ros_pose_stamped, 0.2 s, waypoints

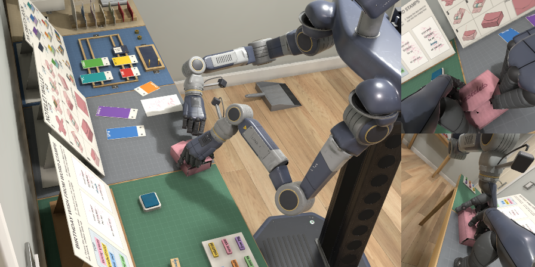R 468 -142 837, 14 27 -95, 0 96 27, 49, tips 15 3 124, 15 90 125, 6 43 75, -10 40 66, -21 39 60. L 486 -39 825, 4 -16 -99, -97 -24 0, 73, tips 16 12 123, 15 -106 123, 7 -44 74, -10 -40 66, -22 -39 59. Base. Camera 744 1200 2055, -16 -73 -66, -98 17 5
right_pose: {position: {x: 0.4679, y: -0.1416, z: 0.8369}, orientation: {x: 0.008, y: 0.988, z: 0.137, w: 0.067}}
right_gripper: {position: 0.0488}
right_thumb: {thumb_x: 0.0147, thumb_y: 0.0030, thumb_z: 0.1245}
right_index: {index_x: 0.0146, index_y: 0.0902, index_z: 0.1253}
right_middle: {middle_x: 0.0061, middle_y: 0.0435, middle_z: 0.0745}
right_ring: {ring_x: -0.0098, ring_y: 0.0405, ring_z: 0.0661}
right_little: {little_x: -0.0214, little_y: 0.0394, little_z: 0.0598}
left_pose: {position: {x: 0.4857, y: -0.0387, z: 0.8250}, orientation: {x: 0.785, y: -0.614, z: 0.067, w: 0.050}}
left_gripper: {position: 0.0728}
left_thumb: {thumb_x: 0.0156, thumb_y: 0.0125, thumb_z: 0.1229}
left_index: {index_x: 0.0155, index_y: -0.1063, index_z: 0.1234}
left_middle: {middle_x: 0.0066, middle_y: -0.0443, middle_z: 0.0744}
left_ring: {ring_x: -0.0099, ring_y: -0.0404, ring_z: 0.0662}
left_little: {little_x: -0.0217, little_y: -0.0394, little_z: 0.0595}
base: {forward: 0.0000, left: 0.0000, turn_left: 0.000}

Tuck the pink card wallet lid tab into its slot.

right_pose: {position: {x: 0.4682, y: -0.1416, z: 0.8363}, orientation: {x: 0.009, y: 0.988, z: 0.136, w: 0.067}}
right_gripper: {position: 0.0481}
right_thumb: {thumb_x: 0.0155, thumb_y: 0.0028, thumb_z: 0.1244}
right_index: {index_x: 0.0156, index_y: 0.0902, index_z: 0.1263}
right_middle: {middle_x: 0.0064, middle_y: 0.0433, middle_z: 0.0743}
right_ring: {ring_x: -0.0098, ring_y: 0.0405, ring_z: 0.0662}
right_little: {little_x: -0.0212, little_y: 0.0394, little_z: 0.0598}
left_pose: {position: {x: 0.4850, y: -0.0390, z: 0.8235}, orientation: {x: 0.784, y: -0.614, z: 0.066, w: 0.052}}
left_gripper: {position: 0.0731}
left_thumb: {thumb_x: 0.0164, thumb_y: 0.0118, thumb_z: 0.1234}
left_index: {index_x: 0.0155, index_y: -0.1072, index_z: 0.1234}
left_middle: {middle_x: 0.0066, middle_y: -0.0443, middle_z: 0.0734}
left_ring: {ring_x: -0.0099, ring_y: -0.0404, ring_z: 0.0663}
left_little: {little_x: -0.0215, little_y: -0.0395, little_z: 0.0595}
base: {forward: -0.0002, left: 0.0001, turn_left: 0.000}
